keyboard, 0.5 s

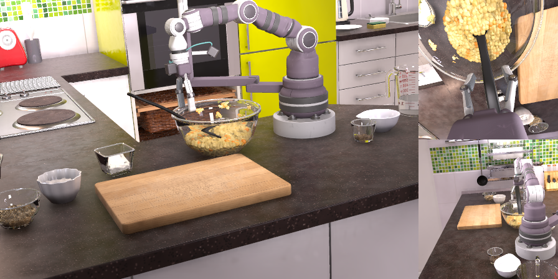R -82 343 1427, 5 100 -2, 42 -4 -91, 55. Camera 480, -2 29 96, 100 7 0

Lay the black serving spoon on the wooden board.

> d1 f30 w3 e1
